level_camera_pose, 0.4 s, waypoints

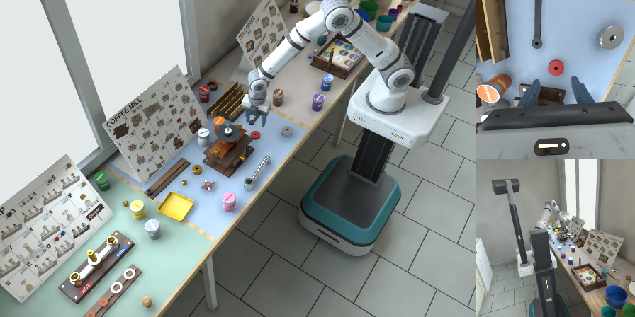R 75 1313 1241, 0 100 0, 93 0 -36, 58. Base. Camera 1410, 0 78 62, 100 0 0
R519828560500600500593500464058 B500500500

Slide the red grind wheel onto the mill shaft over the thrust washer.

R519849560500600499593500464058
